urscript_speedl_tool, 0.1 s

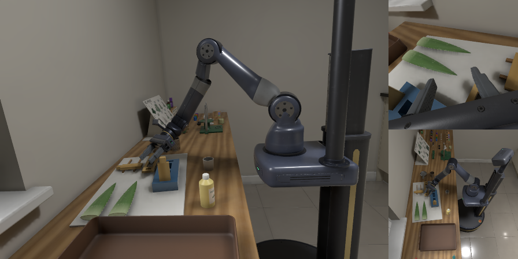R -223 326 901, -63 49 -60, -67 5 74, 64. Base. Camera 1233, -2 24 97, 100 8 0

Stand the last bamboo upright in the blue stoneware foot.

speedl(in_tool([0.013, 0.103, 0.007, -0.65, -0.06, 0.36]), a=5)
rq_move(107)
set_base([0.000, 0.000, 0.00])
